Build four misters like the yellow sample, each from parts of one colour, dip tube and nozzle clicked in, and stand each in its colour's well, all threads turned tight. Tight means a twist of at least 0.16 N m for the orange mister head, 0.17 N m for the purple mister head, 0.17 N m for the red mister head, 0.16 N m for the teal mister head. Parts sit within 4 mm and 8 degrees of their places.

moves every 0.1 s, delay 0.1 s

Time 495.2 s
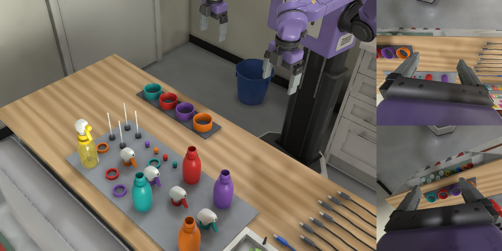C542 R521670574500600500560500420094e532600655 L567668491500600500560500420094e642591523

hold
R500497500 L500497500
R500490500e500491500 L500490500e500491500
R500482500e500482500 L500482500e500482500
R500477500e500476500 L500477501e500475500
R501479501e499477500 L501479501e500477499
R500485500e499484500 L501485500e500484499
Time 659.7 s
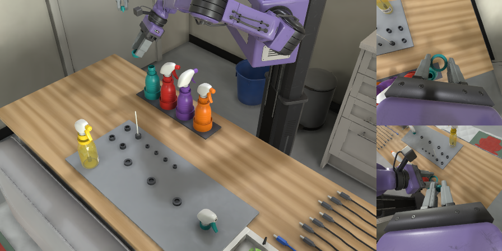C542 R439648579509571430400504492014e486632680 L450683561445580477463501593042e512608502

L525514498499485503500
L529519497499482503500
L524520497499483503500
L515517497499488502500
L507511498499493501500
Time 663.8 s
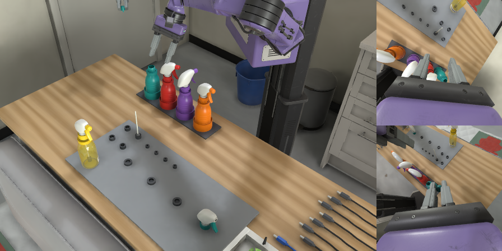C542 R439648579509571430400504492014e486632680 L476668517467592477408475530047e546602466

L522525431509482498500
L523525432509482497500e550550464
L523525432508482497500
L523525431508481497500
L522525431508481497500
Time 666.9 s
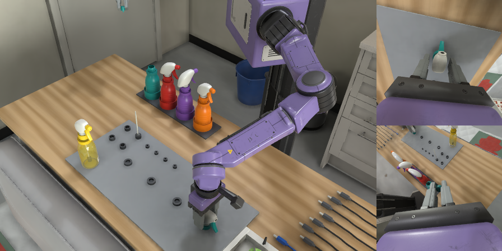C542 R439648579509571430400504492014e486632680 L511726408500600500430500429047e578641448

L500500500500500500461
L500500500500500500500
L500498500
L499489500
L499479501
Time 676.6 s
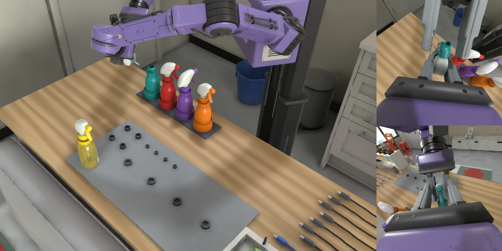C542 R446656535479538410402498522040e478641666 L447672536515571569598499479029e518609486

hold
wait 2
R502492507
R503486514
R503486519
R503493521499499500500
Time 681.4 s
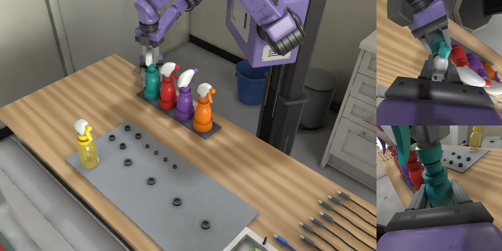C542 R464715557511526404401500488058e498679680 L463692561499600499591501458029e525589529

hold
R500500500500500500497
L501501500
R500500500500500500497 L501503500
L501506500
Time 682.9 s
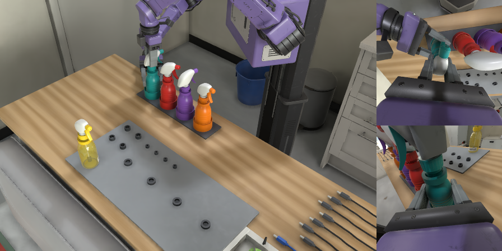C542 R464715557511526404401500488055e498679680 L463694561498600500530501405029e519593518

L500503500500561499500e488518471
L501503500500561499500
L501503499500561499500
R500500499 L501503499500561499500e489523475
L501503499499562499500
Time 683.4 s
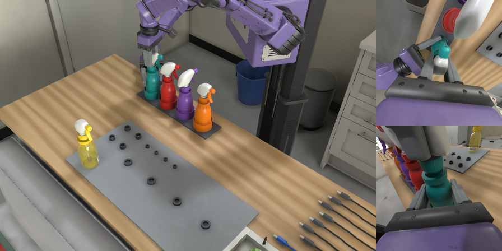C542 R464715557511526404401500488055e498679680 L463694561498600502439500421029e515601506

L501503499499562499500
L501503499499561499500e491525482
L502503499499561499500
L502503498499561499500
L502503498499561499500e493524489
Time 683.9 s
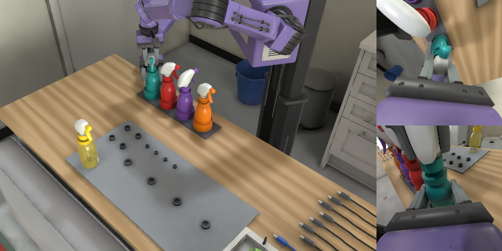C542 R464715557511526404401499488055e498679680 L463695561500600502400500504029e511611498

L502503498499561499500
L501503498499562500500e494525491
L501503498499562500500
L501503498499562500500e495523493
L501503498499561500500
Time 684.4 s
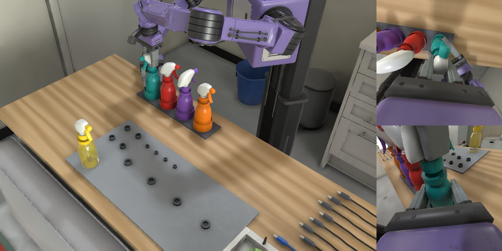C542 R464715557511526404401499488055e498679680 L463695561502600501447500585029e509622493

L501503498499561500500e496523495
L501503498499561501500
L500503498499561501500
L500503498499560501500e498520496
L500503498499553500500
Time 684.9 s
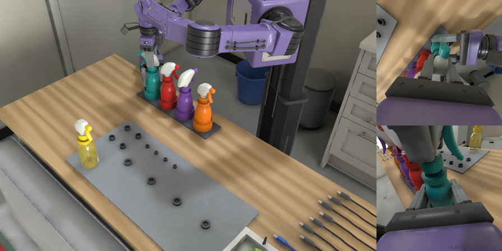C542 R464715557511526404401499488055e498679680 L464695561501600499538500593029e508631491

L499503498499542500500
L499503499500526500500e500512497
hold
L500502499
hold
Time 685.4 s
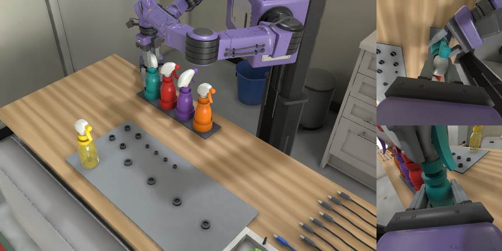C542 R464715557511526404401499488055e498679680 L463695561501600499570500571029e507635491

hold
L500502499500500501535
hold
hold
hold
L500494500500494500500
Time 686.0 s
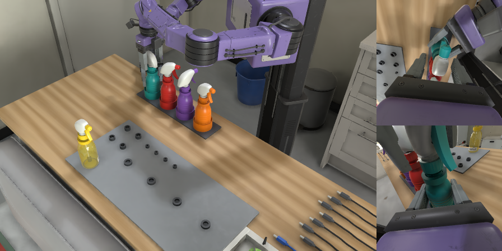C542 R464715557511526404401500488055e498679680 L463696561500600499570501571064e507635490

L500482500500483500500
L500472500500468500500
L501466501500454500500e505466504
L501469501500443500500e506465506
L501476501500438500500e507466507
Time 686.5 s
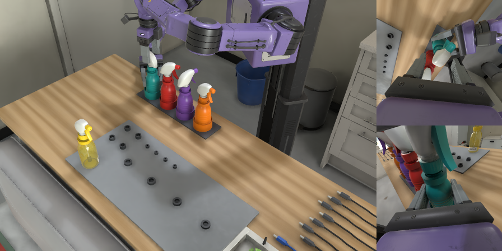C542 R464715557511526404401500488055e498679680 L464684561501600499525501597064e509623491

L500486500500435500500e508469507
L500493500500434500500e507473508
L500498500500434500500e507475509
L500500500500434500500
L500500500500435500500
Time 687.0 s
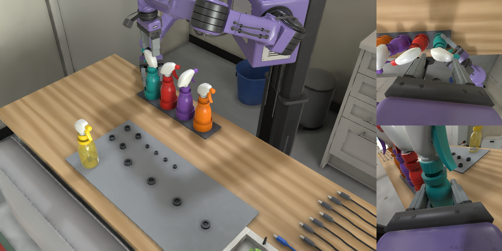C542 R464715557511526404401500488055e498679680 L464681561501600500429501570064e513610495

L500500500500435500500e508477512
L499502501500437500500
L499508500500438500500
L499516500500440500500e505485517
L500526500500442500500e502491517
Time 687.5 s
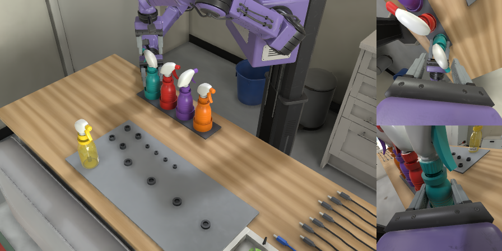C542 R464715557511526404401500488055e498679680 L463683561500600501402501478064e516601502

L500531500500450500500
L500530499500461500500
L500522499500475500460
L500512500500488500460
L500504500501496500460
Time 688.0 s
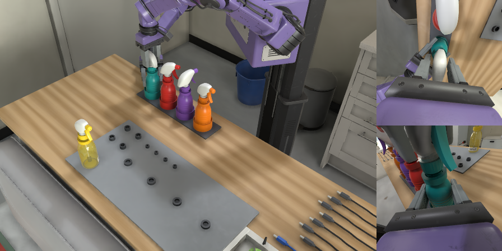C542 R464715557511526404401500488055e498679680 L463694561500600501429501429029e515599508

R500500500 L500502500500500500490
L500502500500507500490
L500503500500519500490
L501504500500535500500
L501504500501550500500e491520481
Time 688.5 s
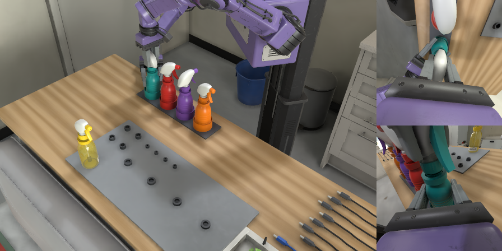C542 R464715557511526404401500488055e498679680 L463695561500600501417500444029e515601507

L501505500501559499500e490525478
L501505499501563499500e490527479
L501505499500563499500e491527482
L501505499500564499500e492526484
L501505499500564499500e493526486
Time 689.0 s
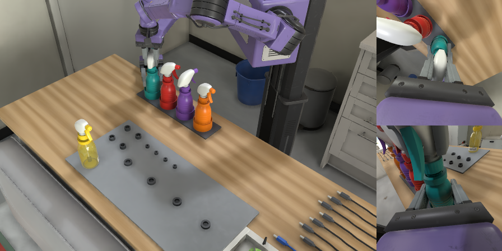C542 R464715557511526404401500488055e498679680 L463695561500600501406500534029e511611498

L501505499500564499500e493526488
L501505499500564499500e494526489
L501505499500564499500e494525491
L501505498500564499500e495525492
L501505498499563499500e496524493
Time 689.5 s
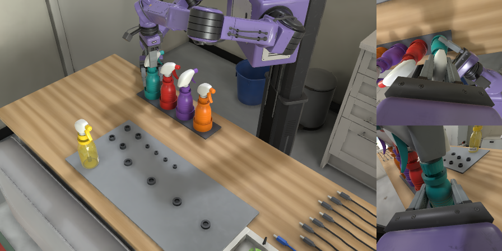C542 R464715557511526404401500488055e498679680 L463695561501600500467500595029e509619494

L501504498499563499500e496525494
L501504498499564499500e496525495
L501504498499561499500e497522496
L501504498499555499500e498518497
L500504498499545499500e498515499
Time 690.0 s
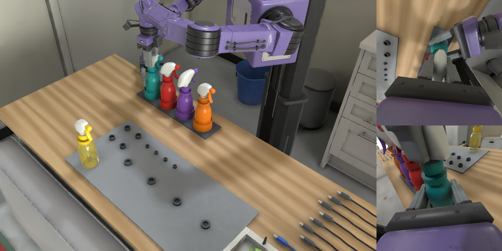C542 R464715557511526404401499489056e498679680 L463695561500600499564500577029e508631491

L500504498499536500500e499513498
L500504498499526500500e500511497
L500504498499515500500
hold
hold
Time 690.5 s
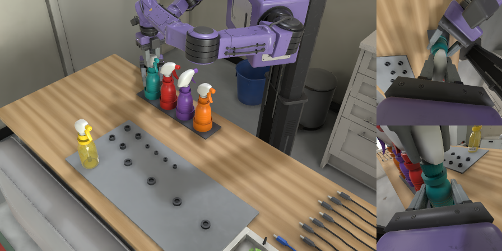C542 R464715557511526404401500489056e498679680 L463695561500600499585501552029e507634491

hold
R499500500500499500520 L500504498499503500531
hold
hold
hold
hold
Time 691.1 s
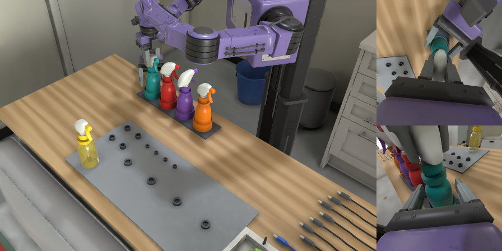C542 R464715557511526404401500488076e498679680 L463695561500600499586501551029e507634491

hold
hold
L500499499500500500500
R500499506 L500495500
R499498516 L500487500
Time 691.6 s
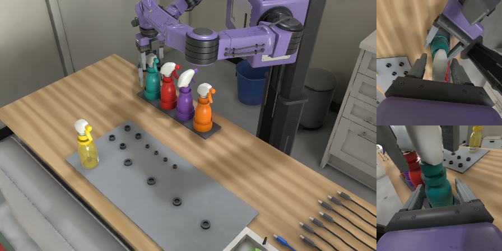C542 R463715557511526404401500488076e498679680 L463696561500600498586501550060e507634490

R497496528 L500475500
R496494538 L500463500
R493486544 L500453501e504476502
R492475549 L500448500e504475504
R490469549 L501451500
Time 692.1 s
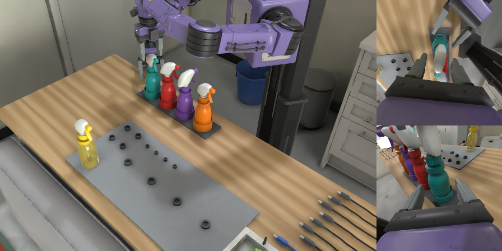C542 R461711572511526404401500488076e504673691 L463681561500600498587501550060e509625491

R490471544 L500458500
R492480532 L501471500
R495489517 L500484500
hold
hold
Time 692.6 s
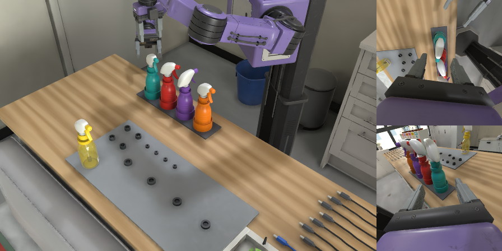C542 R458701588511526404401499488076e508665698 L464667561500600498586501550060e510618492

hold
hold
hold
hold
hold
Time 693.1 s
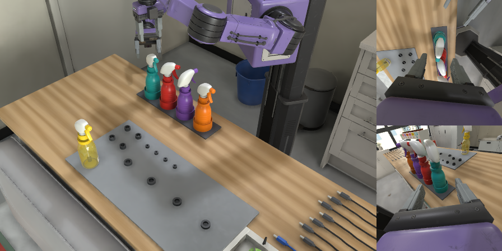C542 R458701588511526404401500488076e508665698 L463667561500600498586501550060e510618493

hold
hold
hold
hold
hold
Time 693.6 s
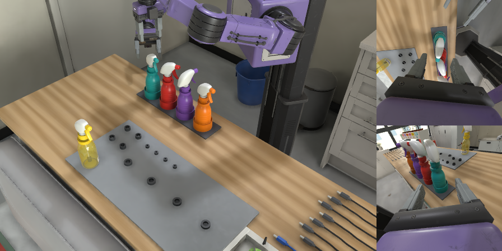C542 R458701588511526404401500488076e508665698 L463667561500600498586501550060e510618493

hold
hold
hold
hold
hold
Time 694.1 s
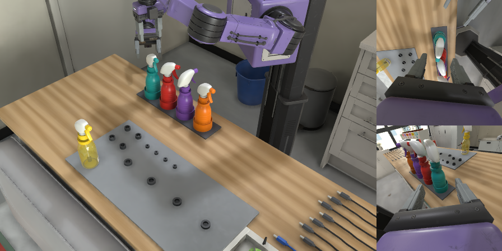C542 R458701588511526404401500488076e508665698 L463667561500600498586501550060e510618493

done
